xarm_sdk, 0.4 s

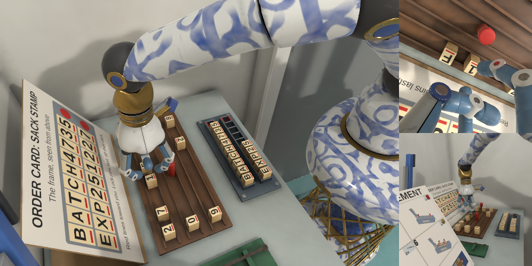R 573 -143 73, 0 -1 -100, 5 100 -1, 36, tips 0 29 102, 21 12 146, -21 12 146. Base. Camera 627 233 568, -29 -62 -73, -91 42 1
arm.set_servo_cartesian([572.7, -143.1, 72.5, -179.2, 0.2, 177.4])
arm.set_gripper_position(214)
arm.move_thumb(0.0, 28.8, 102.3)
arm.move_index(21.2, 12.1, 146.4)
arm.move_middle(-21.2, 12.1, 146.5)
base.move(0.0, 0.0, 0.0)

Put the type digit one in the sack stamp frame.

arm.set_servo_cartesian([570.3, -143.6, 58.0, -179.6, 0.5, 177.9])
arm.set_gripper_position(211)
arm.move_thumb(0.0, 28.2, 101.9)
arm.move_index(21.8, 12.4, 146.5)
arm.move_middle(-21.2, 12.2, 146.4)
base.move(0.1, -0.1, 0.0)
